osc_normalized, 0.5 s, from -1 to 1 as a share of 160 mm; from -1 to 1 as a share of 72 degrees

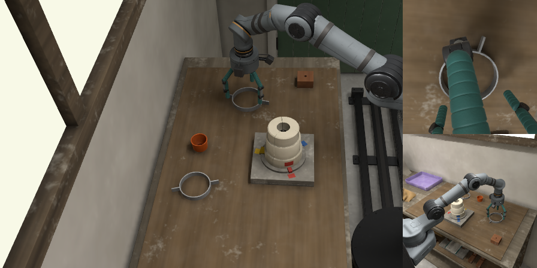R 645 -263 49, 1 0 -100, 73 -69 1, 128. Base. Camera 493 1037 1290, 18 -65 -74, -98 -13 -12

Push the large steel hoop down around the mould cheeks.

[-0.010, 0.001, -0.174, 0.003, -0.001, 0.000, -0.37, 0.000, 0.000, 0.000]
